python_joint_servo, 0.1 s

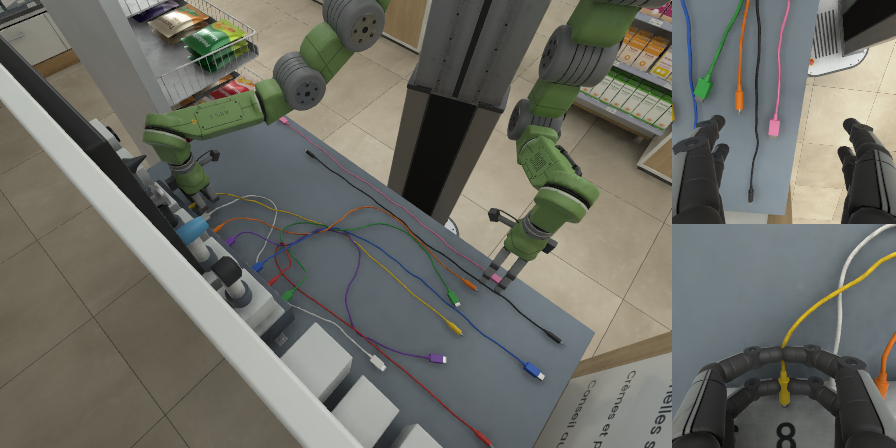R joints 41 24 13 55 143 113 33, 463 -528 23, 0 1 -100, 36 93 1, 0, tips 19 -7 130, 18 5 130, -18 10 129, -18 -11 129. L joints 9 -5 -9 128 116 153 92, 349 238 69, 0 0 -100, -96 26 0, 126, tips 18 74 147, 18 -74 147, -18 -74 147, -18 74 147. Torso joints 839. Base. Camera 835 14 821, -48 -20 -85, -39 92 1
right.servo_j([0.713, 0.427, 0.224, 0.956, 2.500, 1.970, 0.582])
right.gripper.move(0.000)
right.move_thumb(0.019, -0.007, 0.130)
right.move_index(0.018, 0.005, 0.130)
right.move_middle(-0.018, 0.010, 0.129)
right.move_ring(-0.018, -0.011, 0.129)
left.servo_j([0.152, -0.091, -0.150, 2.242, 2.025, 2.666, 1.605])
left.gripper.move(0.126)
left.move_thumb(0.018, 0.074, 0.147)
left.move_index(0.018, -0.074, 0.147)
left.move_middle(-0.018, -0.074, 0.147)
left.move_ring(-0.018, 0.074, 0.147)
torso.move(0.839)
base.move(0.000, 0.000, 0.000)

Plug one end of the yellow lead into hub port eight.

right.servo_j([0.709, 0.448, 0.215, 0.938, 2.504, 1.959, 0.590])
right.move_thumb(0.019, 0.011, 0.116)
right.move_index(0.018, -0.023, 0.106)
right.move_middle(-0.018, -0.016, 0.109)
right.move_ring(-0.018, 0.016, 0.109)
left.servo_j([0.150, -0.088, -0.150, 2.239, 2.024, 2.667, 1.605])
